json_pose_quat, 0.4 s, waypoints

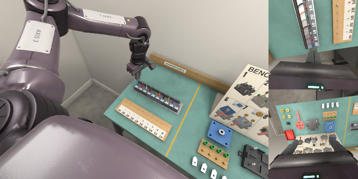R 482 -352 322, 0 0 -100, 0 100 0, 110. L 510 295 98, 0 0 -100, -97 24 0, 3. Base. Head 35 54. Camera 116 42 641, 47 33 -81, 57 -82 0
{"right": {"position": [0.482, -0.352, 0.322], "rotation": [0.001, 0.000, -1.000, 0.000], "gripper": 0.110}, "left": {"position": [0.510, 0.295, 0.098], "rotation": [0.001, 0.615, -0.789, 0.001], "gripper": 0.003}, "base": [0.000, 0.000, 0.000], "head": [0.610, 0.949]}

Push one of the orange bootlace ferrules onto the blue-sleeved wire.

{"right": {"position": [0.482, -0.353, 0.322]}, "left": {"position": [0.510, 0.296, 0.091], "rotation": [0.002, 0.613, -0.790, 0.000], "gripper": 0.000}, "head": [0.608, 0.949]}
